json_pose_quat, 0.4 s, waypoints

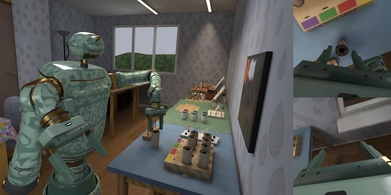R 455 -408 242, 71 1 -70, 0 -100 -1, 110. L 429 208 118, 13 -8 -99, -57 -82 -1, 62. Base. Camera 730 -740 502, -36 91 -20, 93 37 5
{"right": {"position": [0.455, -0.408, 0.242], "rotation": [0.004, -0.922, 0.001, -0.386], "gripper": 0.110}, "left": {"position": [0.429, 0.208, 0.118], "rotation": [0.020, 0.951, -0.301, 0.072], "gripper": 0.062}, "base": [0.000, 0.000, 0.000]}

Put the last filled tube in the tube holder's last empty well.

{"left": {"position": [0.429, 0.207, 0.076], "rotation": [0.021, 0.950, -0.301, 0.075], "gripper": 0.055}}
